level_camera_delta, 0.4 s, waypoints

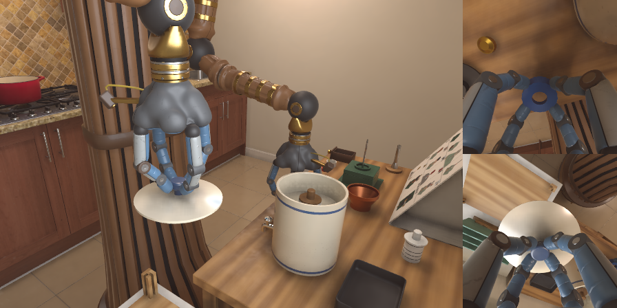R -94 269 505, 0 100 0, 77 0 64, 24, tips 0 -20 177, 21 2 178, 0 24 179, -23 2 179. L 194 497 839, 0 100 1, -16 1 -99, 52, tips 0 35 178, 36 0 178, 0 -36 178, -36 0 178. Base. Camera 545, 0 39 92, 100 -1 0

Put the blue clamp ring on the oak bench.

R500499500500500500486t502523486i478501487m496467478r532502480 L499521500500488499486t500493496i488500495m500512495r512499495 B500500500
